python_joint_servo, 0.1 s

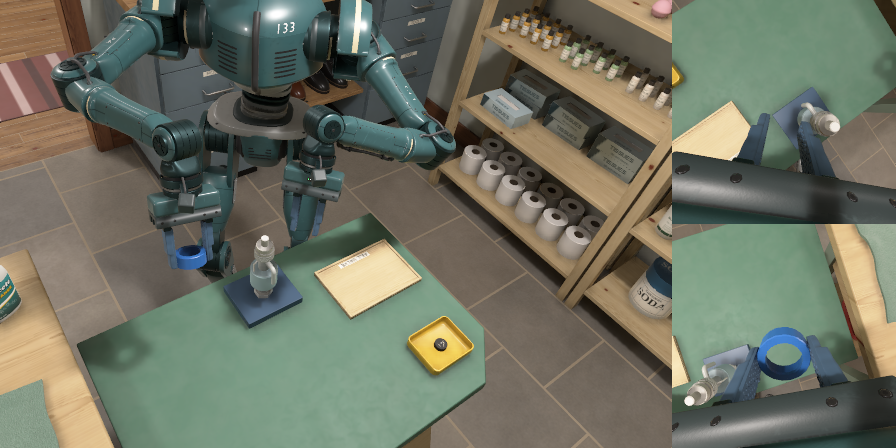R joints 90 17 -81 71 -107 81 -158, 625 -56 283, 38 10 -92, 50 -86 11, 52. L joints 64 37 -55 112 -122 100 50, 495 141 250, 39 -8 -92, -19 -98 0, 34. Torso joints 448. Base. Camera 1240 127 1038, -69 7 -72, -2 99 11
right.servo_j([1.575, 0.304, -1.405, 1.235, -1.870, 1.408, -2.765])
right.gripper.move(0.052)
left.servo_j([1.121, 0.640, -0.961, 1.962, -2.136, 1.748, 0.871])
left.gripper.move(0.034)
torso.move(0.448)
base.move(0.000, 0.000, 0.000)

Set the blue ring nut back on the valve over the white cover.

right.servo_j([1.567, 0.228, -1.423, 1.244, -1.808, 1.491, -2.777])
right.gripper.move(0.043)
left.servo_j([1.110, 0.761, -0.901, 1.979, -2.090, 1.760, 0.879])
